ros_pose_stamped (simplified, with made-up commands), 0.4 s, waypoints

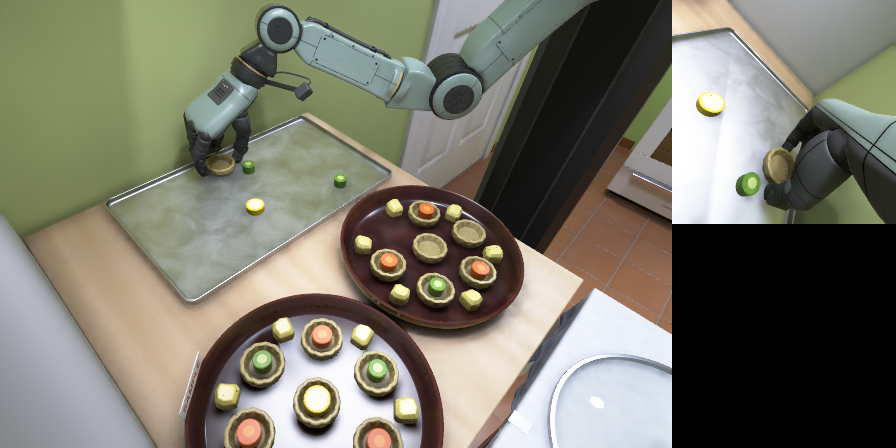R 641 -396 28, 2 -17 -99, 100 -6 3, 32, tips 19 20 149, 19 90 150, 8 52 89, -13 48 80. Base. Camera 969 167 511, -54 -44 -71, -68 73 7
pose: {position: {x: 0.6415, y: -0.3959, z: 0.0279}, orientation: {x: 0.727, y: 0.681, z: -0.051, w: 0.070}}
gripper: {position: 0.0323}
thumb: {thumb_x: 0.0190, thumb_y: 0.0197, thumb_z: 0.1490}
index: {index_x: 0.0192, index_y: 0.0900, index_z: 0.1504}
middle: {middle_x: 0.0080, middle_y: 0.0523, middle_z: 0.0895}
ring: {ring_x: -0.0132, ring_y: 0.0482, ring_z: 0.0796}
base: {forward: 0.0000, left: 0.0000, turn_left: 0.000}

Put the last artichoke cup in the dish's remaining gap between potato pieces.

pose: {position: {x: 0.6342, y: -0.3735, z: 0.0745}, orientation: {x: 0.750, y: 0.656, z: -0.055, w: 0.070}}
gripper: {position: 0.0165}
thumb: {thumb_x: 0.0195, thumb_y: 0.0259, thumb_z: 0.1485}
index: {index_x: 0.0202, index_y: 0.0844, index_z: 0.1495}
middle: {middle_x: 0.0080, middle_y: 0.0525, middle_z: 0.0830}
ring: {ring_x: -0.0132, ring_y: 0.0483, ring_z: 0.0737}
